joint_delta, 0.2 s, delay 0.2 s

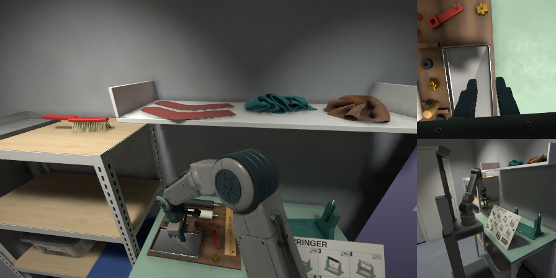R joints -29 30 20 108 -24 50 -25, 410 309 176, 5 -15 -99, -100 0 -5, 25. Torso joints 611. Base. Camera 16 161 806, 90 10 -42, 11 -99 0

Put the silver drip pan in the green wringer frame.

R435627479393478552545500 B500500500
